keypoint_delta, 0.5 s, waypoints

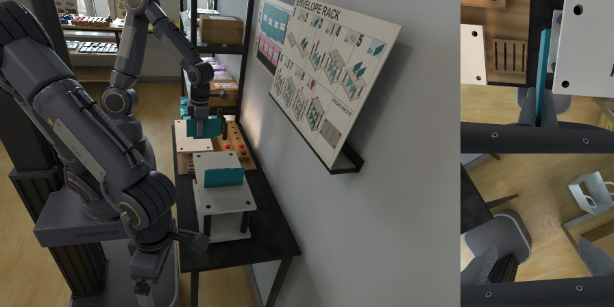R -100 531 287, 0 100 0, -14 0 -99, 110. L -70 530 852, 0 100 0, 20 0 -98, 3. Base. Camera 772, 5 59 81, 100 -9 0

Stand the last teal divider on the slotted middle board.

R500500500 L547479409499500505500500496 B500500500
